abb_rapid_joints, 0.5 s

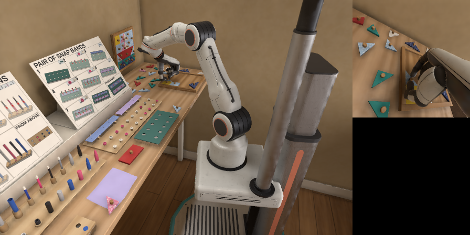R joints 48 31 82 -65 76 75, 401 -581 23, -3 -4 -100, -58 -81 4, 4, tips 24 48 154, 25 86 157, 9 62 98, -14 58 87, -30 56 79. Torso joints 390. Base. Camera 179 801 640, 10 -84 -54, -99 -12 0
MoveAbsJ [47.8,30.8,82.4,-65.0,76.2,74.8], vmax, fine, tool0;
g_MoveTo 4.4;
Set_thumb [24.4,48.0,154.3];
Set_index [25.3,85.6,156.5];
Set_middle [8.9,61.8,98.0];
Set_ring [-13.9,57.9,87.3];
Set_little [-30.5,56.5,79.3];
Set_torso [390.2];
Set_base [0.0,0.0,0.0];

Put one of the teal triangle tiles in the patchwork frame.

MoveAbsJ [46.3,32.8,75.1,-63.6,76.1,66.5], vmax, fine, tool0;
g_MoveTo 4.1;
Set_thumb [24.5,48.1,154.3];
Set_index [24.6,85.2,156.5];
Set_middle [8.9,61.6,103.5];
Set_ring [-13.8,57.9,92.2];
Set_little [-29.9,56.4,83.3];
